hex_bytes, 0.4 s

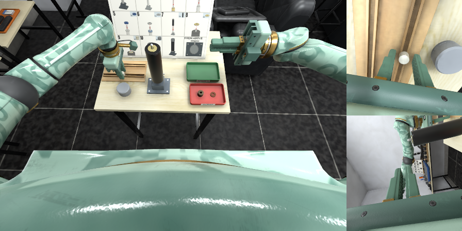R 118 294 328, -100 1 1, 1 100 -1, 7. L -230 514 406, -1 100 0, -2 0 -100, 32. Base. Head 0 69. Camera 1321, 0 93 36, 100 0 0

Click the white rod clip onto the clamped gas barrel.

800800800800800800EC37FF7FD7EF800800800FFF800800800800800
